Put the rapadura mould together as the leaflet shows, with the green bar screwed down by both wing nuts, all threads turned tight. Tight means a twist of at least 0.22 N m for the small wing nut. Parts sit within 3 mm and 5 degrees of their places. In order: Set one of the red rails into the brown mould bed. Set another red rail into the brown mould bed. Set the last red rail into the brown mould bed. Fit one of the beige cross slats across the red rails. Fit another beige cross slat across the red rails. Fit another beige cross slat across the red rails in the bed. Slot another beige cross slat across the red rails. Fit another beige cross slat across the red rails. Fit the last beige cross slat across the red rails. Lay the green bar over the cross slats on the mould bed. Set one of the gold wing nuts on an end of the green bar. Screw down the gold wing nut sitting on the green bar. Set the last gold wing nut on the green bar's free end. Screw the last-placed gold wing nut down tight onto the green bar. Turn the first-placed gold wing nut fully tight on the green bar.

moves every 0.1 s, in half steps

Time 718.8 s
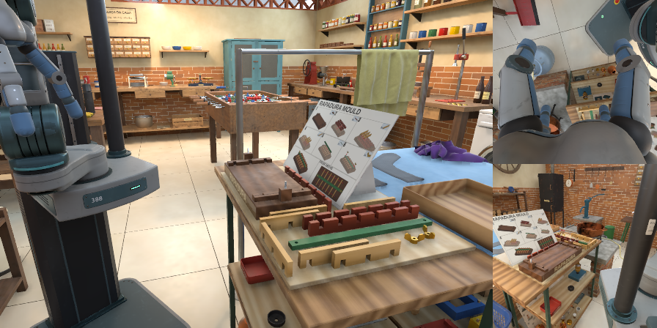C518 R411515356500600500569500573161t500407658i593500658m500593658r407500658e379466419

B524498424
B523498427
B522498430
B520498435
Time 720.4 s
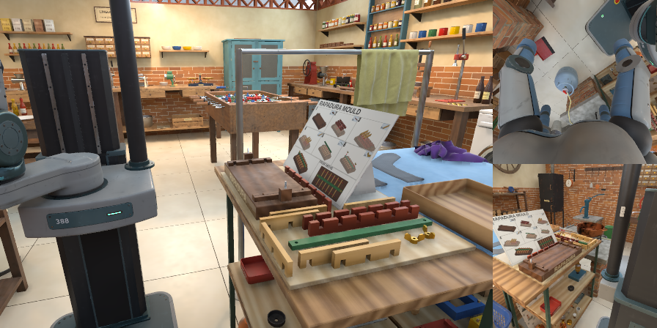C518 R372515331500600500594500535161t500407658i593500658m500593658r407500658e370466402

B507499527
R503500501 B508500534
B510500541
B512500547
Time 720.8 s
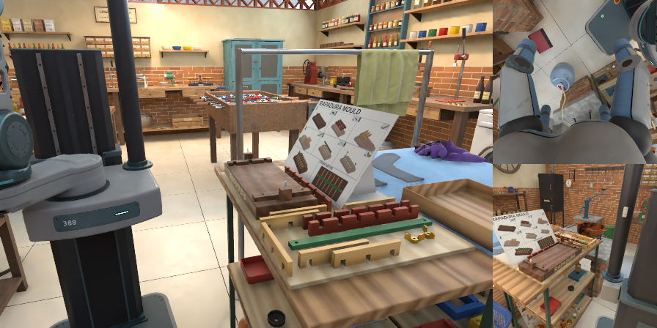C518 R386515327500600500589500545161t500407658i593500658m500593658r407500658e376466397

B513500553
B515500560
B517500566
R502500499 B518501572
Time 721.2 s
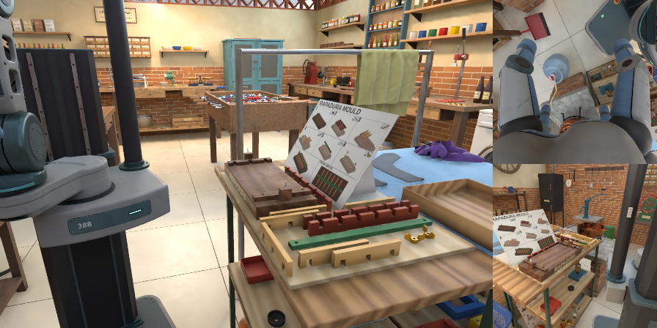C518 R409515323500600500580500560161t500407658i593500658m500593658r407500658e386466391

B519501577
B520501580
R502500499 B520501583
B521502586
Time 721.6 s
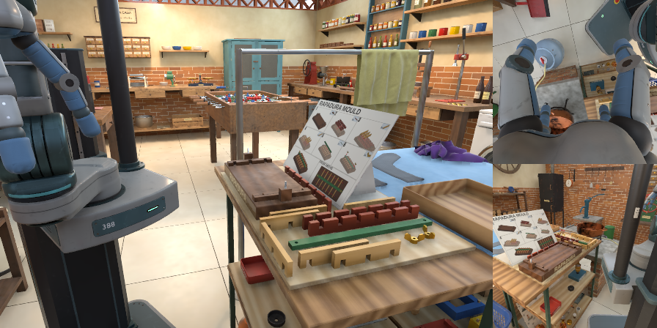C518 R440515324500600500565500576161t500407658i593500658m500593658r407500658e402466385

B522502588
B522502589
B522502589
B523502588
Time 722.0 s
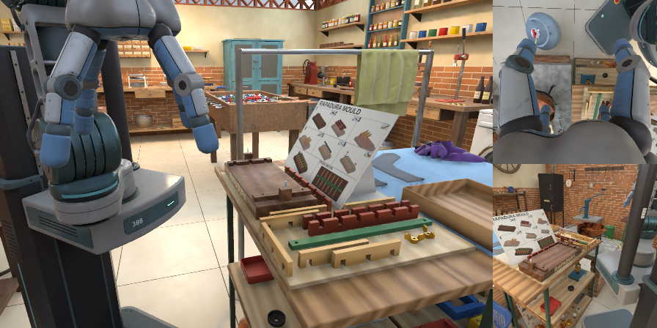C518 R473515334500600500543500590161t500407658i593500658m500593658r407500658e421466383

B523502587
B522502586
B521502584
B520502581
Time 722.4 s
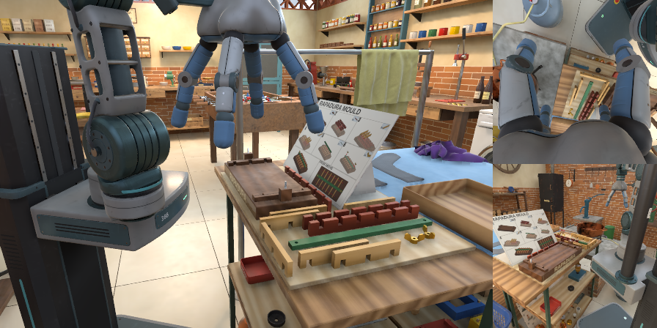C518 R502515352500600500519500598161t500407658i593500658m500593658r407500658e439466386

B520502577
B519502572
B518502567
B516502562
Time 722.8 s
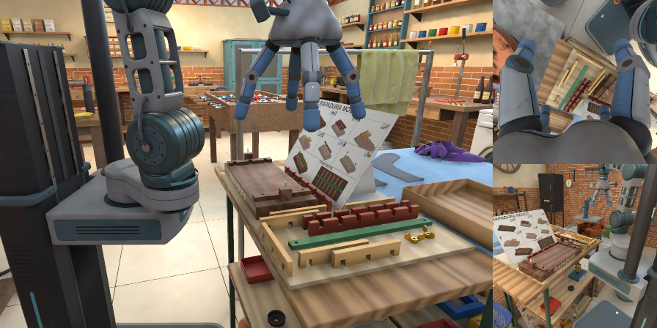C518 R523515372500600500498500600161t500407658i593500658m500593658r407500658e455466393

B515502556
R497500499 B513502549
R499500498 B512501542
B510501535
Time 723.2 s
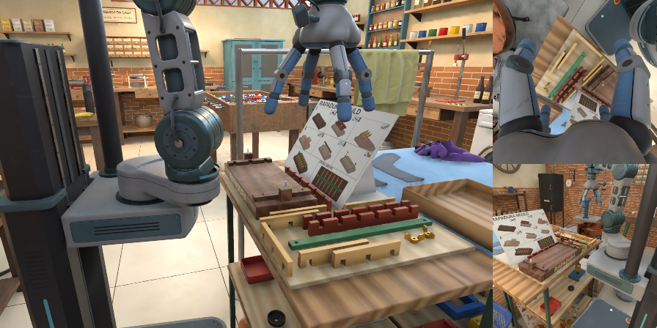C518 R535515388500600500483500599161t500407658i593500658m500593658r407500658e464466399

B508501530
B506501524
B504501516
R499500498 B502501508
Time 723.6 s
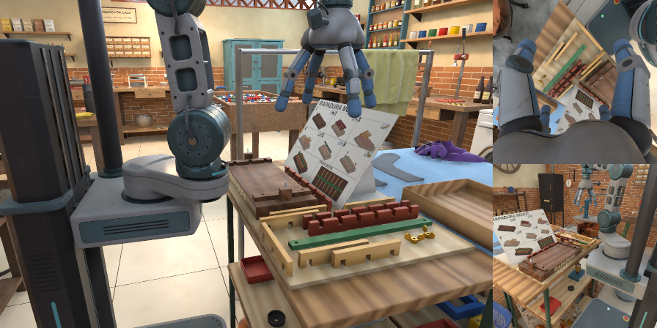C518 R539515396500600500477500597161t500407658i593500658m500593658r407500658e469466403

hold
hold
hold
R500490504t500503500i497500500m500497500r503500500 B500500500
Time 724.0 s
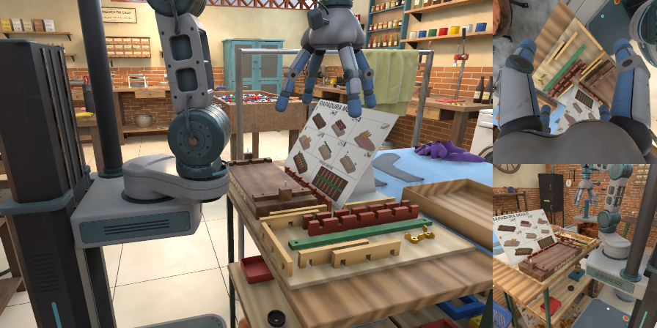C518 R539515396500600500477500597161t500407658i593500658m500593658r407500658e469466403

R500484509500502500500t500512500i488500500m500488500r512500500
R503500523500506500500t500512500
R505524540500512500500t500511499i489500499m500489499r511500499
R505540554500514500500t500511499i490500499m500490499r510500499
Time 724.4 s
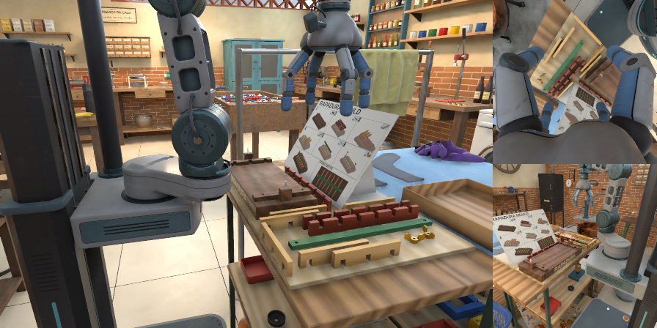C518 R540516402500600500483500599139t500422657i579500658m500579658r421500658e469466404

R505548558501514502500t500512500i489500500m500489500r511500500
R506550560501516502500t500513500i488500500m500488500r512500500
R506550560500516500500t500513500i488500500m500488500r512500500
R506548560500516500500t500512500i488500500m500488500r512500500
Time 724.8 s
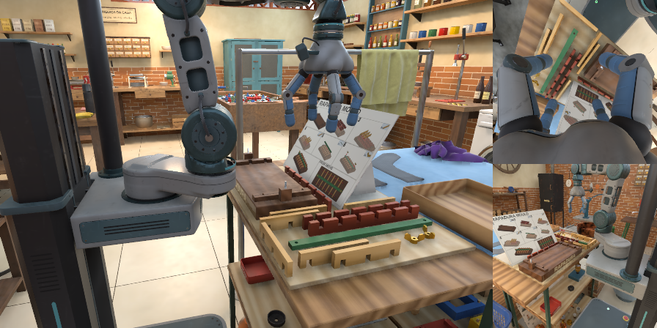C518 R541527415499600500494500600108t500439657i565500657m500565657r435500657e469466407

R505550558500516500500t500512500i488500500m500488500r512500500
R505552558500516500500t500512500i488500500m500488500r512500500
R506550560500514500500t500512500i488500500m500488500r512500500
R506548560500514500500t500512500i488500500m500488500r512500500
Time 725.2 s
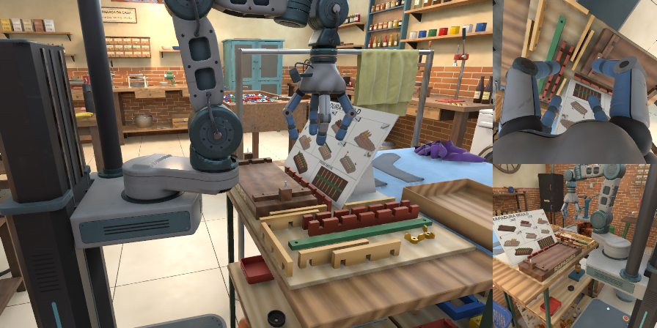C518 R542538427499600499506501600078t500454657i551500658m500551658r449500658e472466412

R506550560500516500500t500512500i488500500m500488500r512500500
R505550558501516502500t500512500i488500500m500488500r512500500
R506550560501514502500t500512500i488500500m500488500r512500500
R506550560500514500500t500510500i488500500m500488500r512500500
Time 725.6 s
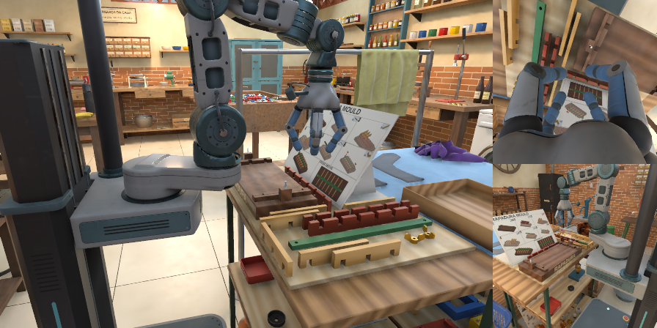C518 R544549440497600499517501599048t500469658i537500658m500537658r463500658e479465417

R506550560500516500500t500505500i488500500m500488500r512500500
R506548560502516499500t500503499i496500499m500495499r504500499
R505550558502516499500t500512496i485500494m500485494r515500494
R505550558500516500500t500503499i495500498m500495498r505500498
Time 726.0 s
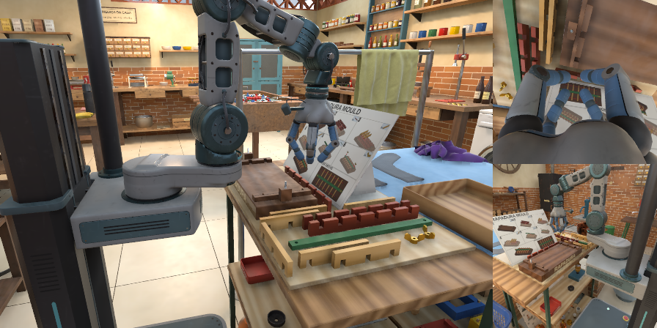C518 R545560453497600499529502596025t500479655i524500655m500523655r476500655e486465425

R506550560500516500500t500507497i486500495m500486495r514500495
R506550560499516498500t500498501i502500501m500502501r498500501
R506550560499514498500t500504499i494500498m500494498r506500498
R506548560500514500500t500494503i507500504m500508504r493500504
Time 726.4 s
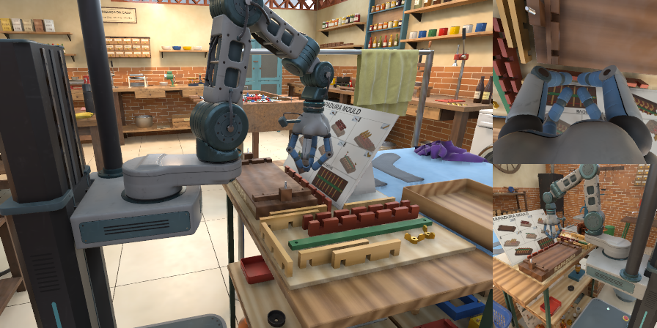C518 R546571466497600498540503592019t500481655i519500654m500519654r481500654e495467435

R507548557502516499500
R505544549502514499500t500494502
R504536543500512500500
R503526532500508500500
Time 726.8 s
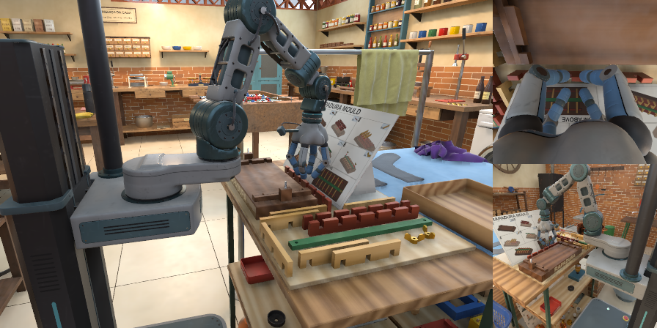C518 R548580476496600499549503587033t500474657i525500657m500526657r475500657e502469445

R502518521
R499508512502502499500i501500500r499500500
hold
hold
hold
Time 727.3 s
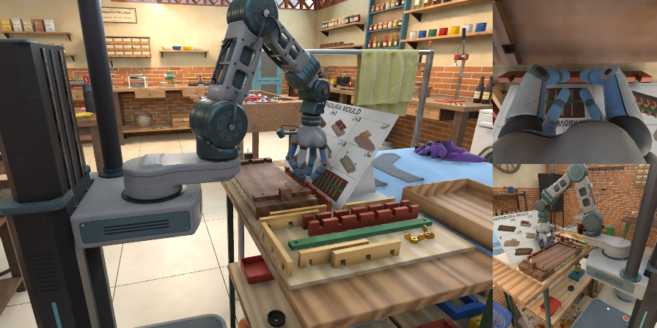C518 R548581478497600499550502587033t500474657i526500657m500526657r474500657e504470447

R500514500
R500528500
R497532499
R497526499
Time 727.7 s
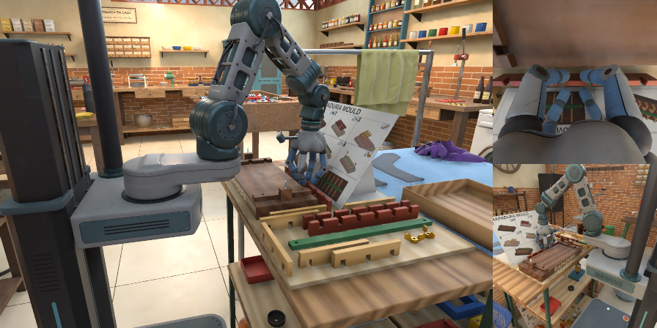C518 R548586478496600499550502587033t500474657i526500657m500526657r474500657e506472449

R497516499
R500506500
hold
Rt500504500i495500500m500495500r505500500
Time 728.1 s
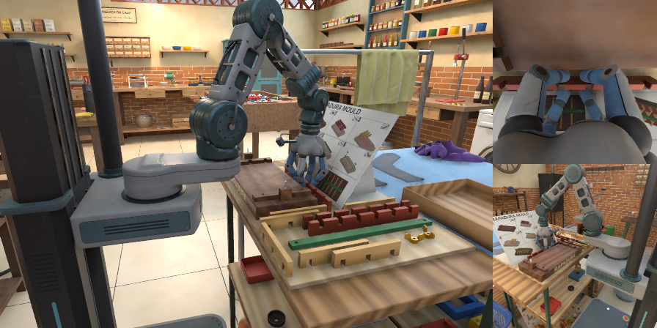C518 R547588478497600499550502587033t500474657i526500657m500526657r474500657e507472450

hold
Rt500505500i495500500m500495500r505500500
Rt500505500i495500500m500495500r505500500
Rt500505500i495500500m500495500r505500500
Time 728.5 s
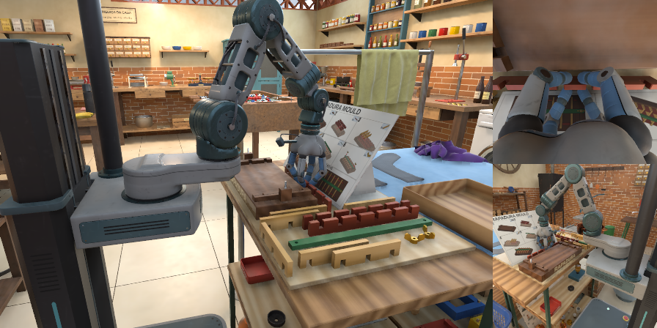C518 R547588478497600499550502587020t500481658i520500658m500520658r480500658e507472450

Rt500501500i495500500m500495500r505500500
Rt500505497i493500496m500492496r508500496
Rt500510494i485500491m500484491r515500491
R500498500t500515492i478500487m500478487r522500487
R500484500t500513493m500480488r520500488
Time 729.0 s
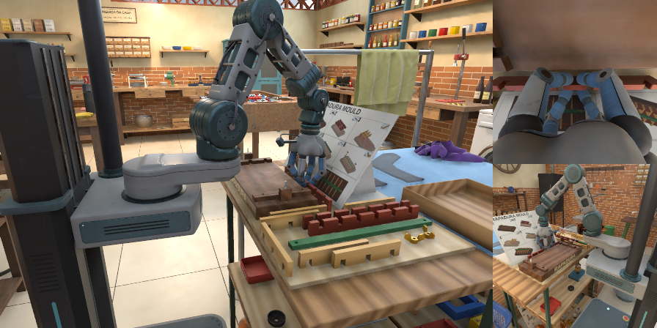C518 R547588478497600499550502587015t500483656i518500657m500517657r483500657e507472450

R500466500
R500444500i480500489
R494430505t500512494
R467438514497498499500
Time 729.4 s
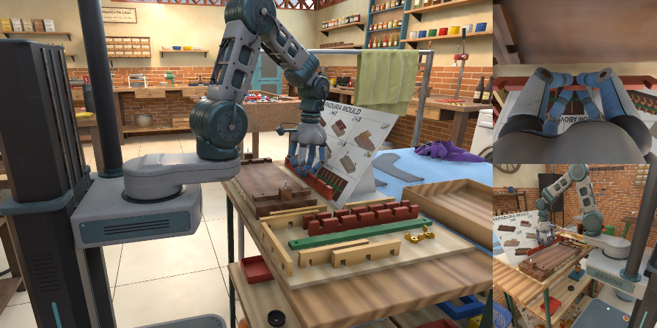C518 R547577479497600500550502587015t500483656i517500657m500517657r483500656e501469446

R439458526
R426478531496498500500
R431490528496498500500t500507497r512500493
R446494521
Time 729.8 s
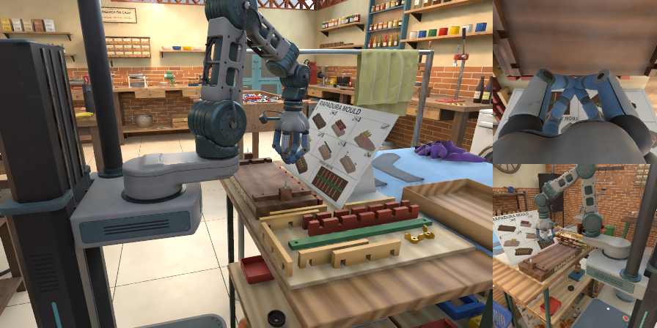C518 R534571484498600497549504587002t500489653i510500653m500510653r490500653e490466445

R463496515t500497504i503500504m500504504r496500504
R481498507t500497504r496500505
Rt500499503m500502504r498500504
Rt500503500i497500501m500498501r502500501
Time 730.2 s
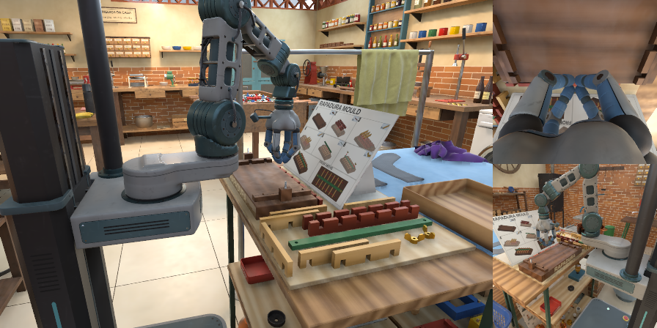C518 R528571487498600497548504587009t500486657i513500657m500514657r486500657e488466445

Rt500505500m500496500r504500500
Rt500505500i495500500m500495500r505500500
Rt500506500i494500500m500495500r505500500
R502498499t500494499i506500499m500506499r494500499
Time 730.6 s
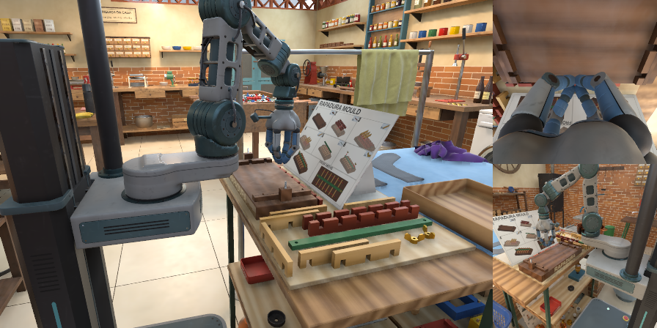C518 R528571486497600497548504587004t500489659i511500659m500512659r488500659e488466445

R506494495500500504500t500482499i518500499m500518499r482500499
R513496487498500510500t500478499i522500499m500522499r478500499
R527522473497498520500t500483499i518500499
R532548466496498527500
